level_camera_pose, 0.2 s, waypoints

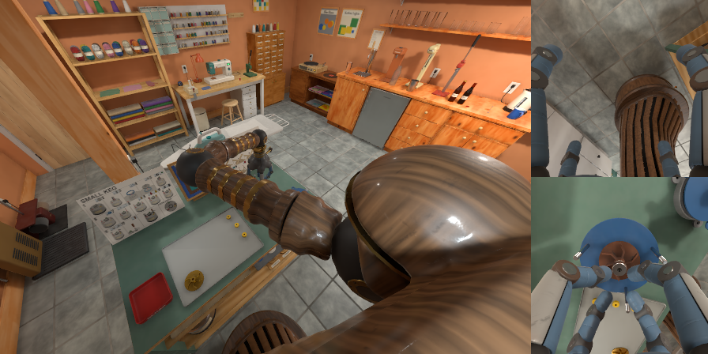R -31 759 723, 0 100 0, 19 0 -98, 37, tips 0 -29 179, 29 0 178, 0 28 179, -28 0 179. L -463 925 -399, 0 100 0, -76 0 65, 195, tips 0 110 179, 110 0 179, 0 -110 179, -110 0 179. Base. Head -36 46. Camera 1791, 0 72 70, 100 0 0
R492690431500600500519500402037t500500500i500500500m500500500r500500500 L384731150500600500424500565195t500500500i500500500m500500500r500500500 B500500500 E500500

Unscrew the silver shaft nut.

R492693431500600500507500400038
